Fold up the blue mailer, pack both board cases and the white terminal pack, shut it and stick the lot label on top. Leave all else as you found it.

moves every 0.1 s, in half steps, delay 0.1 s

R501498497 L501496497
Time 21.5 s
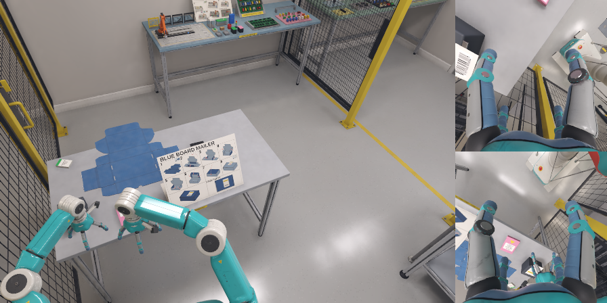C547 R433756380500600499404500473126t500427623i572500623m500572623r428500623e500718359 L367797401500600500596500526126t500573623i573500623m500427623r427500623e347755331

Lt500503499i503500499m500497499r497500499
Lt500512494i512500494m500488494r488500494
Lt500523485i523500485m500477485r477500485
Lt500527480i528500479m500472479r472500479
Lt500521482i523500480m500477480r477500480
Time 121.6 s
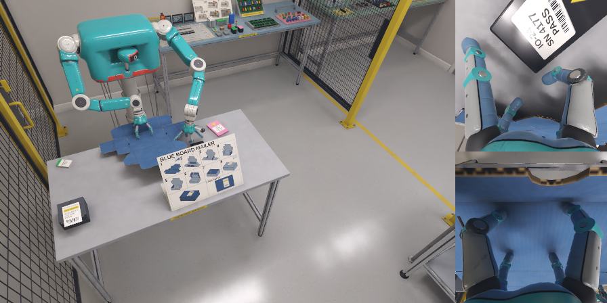C547 R386827586515594469593476471100t500443622i568500621m500556623r445500623e309767582 L457821570488598486540492409046t500530611i591500613m500471611r406500610e469740644

Rt500505501i491500503m500495501r505500501 L484482493492528511500
R499520494504500503500t500510501i484500504m500487501r512500501 L479484496495528512500r494500495
R498522492506500503500t500516500i477500503m500479500r521500499 L477488499498526508500r492500492
R499522489510500506500t500517500i474500503m500476500r524500499 L472492500499524507500r490500491
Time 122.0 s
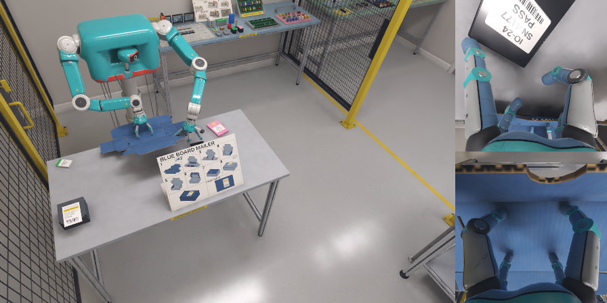C547 R386826586515594469593476471098t500444623i565500623m500556623r444500623e309767582 L455817568477596483524489404046t500530611i591500613m500471611r412500615e470740645

R499522489514500508500i476500502 L469496499501520506500r486500488
R495524487518500511500t500503500i483500500m500489500r514500500 L471500502504518503500
R495526487519502513500t500485500i501500499m500514500r487500501 L474500503505516502500r486500487
R493526488519502513500i503500498m500519500r481500501 L475498505507512501500r487500487
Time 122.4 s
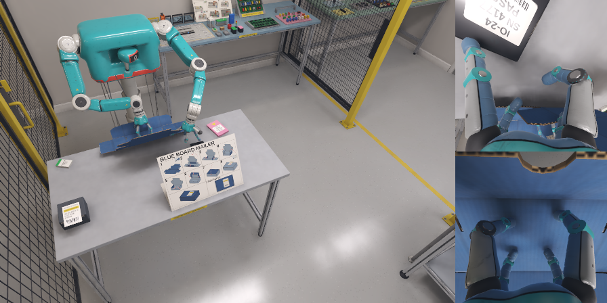C547 R387826587513596476593480470069t500460623i554500625m500542623r458500622e310766582 L452816568471595486515489402046t500530611i591500613m500471611r412500616e468740644

R494524490519502513500t500485500i504500499m500522500r478500501 L475496505510512501500r485500485
R493524488517500514500i505500499m500522499r476500500 L479496507510512501500r487500486
R491524489517500514500i506500499m500516498r474500499 L482500513510512501500r487500486
R491524489518502511500t500500499i507500499m500508498r472500498 L479502516509512500500r488500486
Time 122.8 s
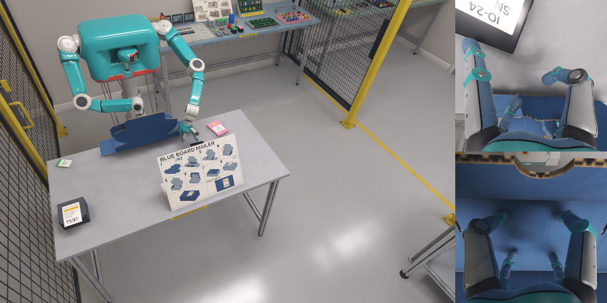C547 R387827586506599489594491468103t500443623i553500623m500559623r457500622e313765581 L448816570470595494506496400046t500530611i591500613m500471611r408500612e466740641

R491524489517502509500t500501500i507500500m500496501r470500498 L482502513505510497500r488500486
Ri508500500m500491501r470500496 L503502494499496498500r487500485
R490522494505500504500i508500501r476500496 L525502479496484500500r487500485
Rt500501500m500493501r489500497 L531502478494480497500r488500485
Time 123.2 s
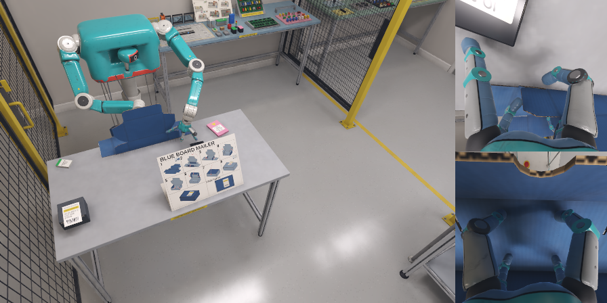C547 R387828586501600498595498468107t500443623i554500622m500563622r436500622e315764581 L448817572471596498502498400046t500530611i591500613m500471611r406500611e465740641

Rm500491502r511500502 L531504482492482491500r492500489
R491520496m500490502r518500503 L530508488494482490500r494500490
R490518494t500502500m500488502r517500503 L529510491494484490500r496500492
R486504492t500503501m500487503r513500503 L529514491497486486500r497500493
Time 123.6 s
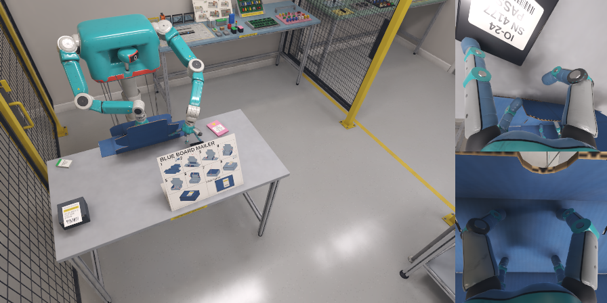C547 R387828586502600500595498468108t500442623i558500623m500563621r432500621e315764581 L454818568476597490515493401046t500530611i591500613m500471611r398500603e465740641

R483488486i503500501m500487503r511500502 L529516491499486482500r498500495
R485472486t500502501i499500501m500490502r506500501 L526516490500486479500r500500497
R484462484t500501500i496500501m500498501r501500500 L524514493498488480500r501500498
R463474470t500499500i495500500m500504499 L514508497500494488500r501500499
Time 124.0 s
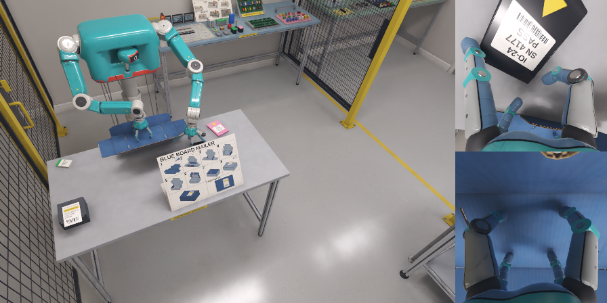C547 R385825583500600500595500467093t500445624i562500623m500551624r445500623e313763579 L461822565490599487525490404046t500530611i592500613m500471611r397500602e464740639

R437490453500500500500m500506499 L507502501500498496500r501500498
R423498445 Lr502500502
R420496444i499500500 Lr503500502
R421496450 Lr502500502
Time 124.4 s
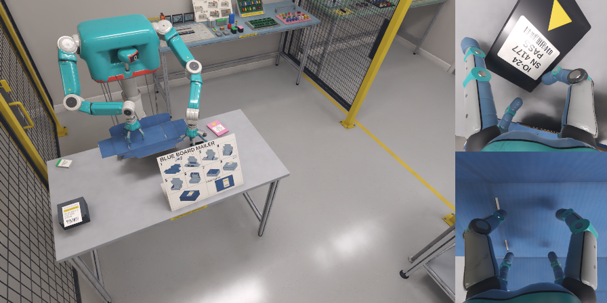C547 R373822574500600499595500467097t500444624i557500623m500555624r444500623e301762574 L463824565495599486527488405046t500530611i592500613m500471611r401500606e462741638

R421498453e425482480
R415500456 Lr499500499
R415498459 Lr498500498
R416498460
